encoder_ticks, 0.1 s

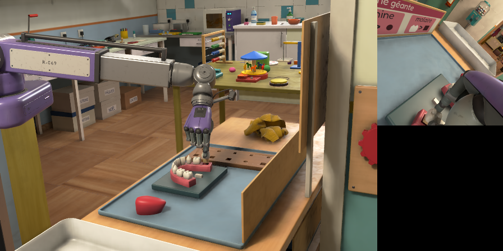R joints 3 82 195 -37 -87 99, 717 -147 81, 0 0 -100, -14 -99 0, 0, tips 15 31 122, 16 60 122, 7 32 69, -8 29 64, -17 31 56. Torso joints 676. Base. Camera 786 -1348 539, -9 95 -30, 100 8 -5
2082,2981,195,1628,1061,3176,0,15,31,122,16,60,122,7,32,69,-8,29,64,-17,31,56,676,0,0,2048

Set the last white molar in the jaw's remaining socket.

2084,2978,195,1627,1061,3180,0,17,45,117,18,48,119,7,32,69,-8,29,63,-16,31,57,676,0,0,2048
